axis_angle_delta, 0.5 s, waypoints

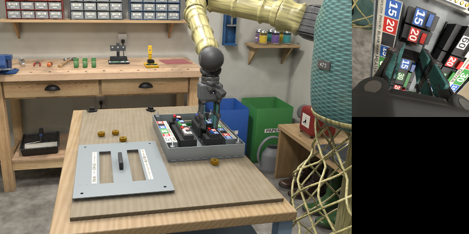R 528 -174 91, 0 1 -100, 99 -11 0, 33. Base. Camera 1054 1020 528, -30 -90 -31, -95 31 2

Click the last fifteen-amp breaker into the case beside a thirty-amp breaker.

position: 0.0 0.0 -1.0; gripper: 2.3
base: 0.0 0.0 0.0
